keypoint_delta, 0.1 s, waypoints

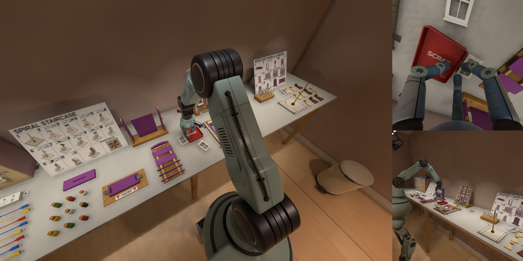R -51 671 529, 0 100 1, -85 0 -52, 24, tips 0 -25 147, 15 8 147, -15 9 147. Base. Camera 745, 0 78 63, 100 0 0

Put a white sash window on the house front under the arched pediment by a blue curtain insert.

R477498487491501495502500505t500504500i495498500m504498500 B500500500
